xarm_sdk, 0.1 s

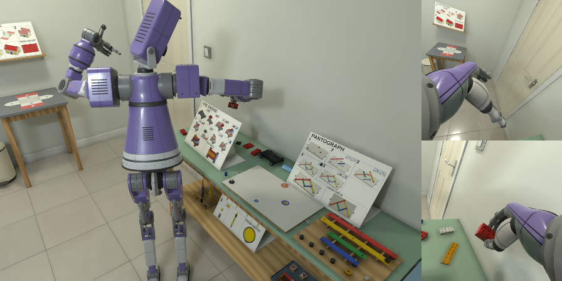R 476 -486 237, 37 0 -93, 89 -29 35, 26, tips 15 27 124, 23 68 125, 6 67 125, -10 43 56. L 530 226 581, 41 -64 -65, -81 -58 6, 96, tips 15 12 123, 21 -106 124, 4 -106 125, -13 -107 122. Base. Camera -1324 -158 981, 87 -9 -48, -10 -99 -1
right.set_servo_cartesian([476.0, -485.9, 237.0, 159.2, -5.9, 74.3])
right.set_gripper_position(229)
right.move_thumb(15.4, 26.8, 124.3)
right.move_index(23.3, 68.0, 125.1)
right.move_middle(5.7, 67.4, 125.5)
right.move_ring(-10.1, 42.8, 56.0)
left.set_servo_cartesian([530.4, 226.0, 581.3, 174.8, -49.3, -50.4])
left.set_gripper_position(850)
left.move_thumb(15.0, 12.0, 123.1)
left.move_index(21.1, -105.6, 124.2)
left.move_middle(4.0, -106.2, 125.3)
left.move_ring(-12.6, -106.9, 121.5)
base.move(0.0, 0.0, 0.0)

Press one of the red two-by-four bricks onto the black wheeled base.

right.set_servo_cartesian([461.0, -498.6, 225.2, 160.8, -8.5, 71.0])
right.set_gripper_position(96)
right.move_thumb(16.7, 51.7, 116.4)
right.move_index(22.2, 56.1, 121.9)
right.move_middle(5.4, 55.8, 121.3)
right.move_ring(-10.1, 42.8, 55.9)
left.set_servo_cartesian([530.5, 226.2, 581.2, 174.9, -49.2, -50.3])
base.move(-0.1, -0.2, 0.0)
